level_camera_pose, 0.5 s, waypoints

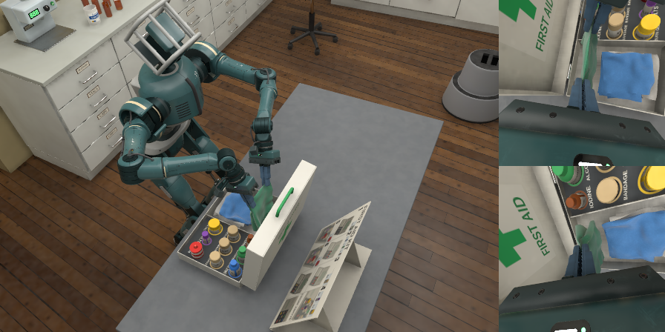R -83 1185 892, 32 93 -19, -80 37 48, 3. L -29 1188 990, 0 79 -61, -80 37 47, 3. Base. Camera 1343, -6 74 67, 100 8 0
R479796473532593481420537548003 L493797497500579439420537547003 B500500500

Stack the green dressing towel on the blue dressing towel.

R457815485545585473428553545000 L471815509513572432427553543004
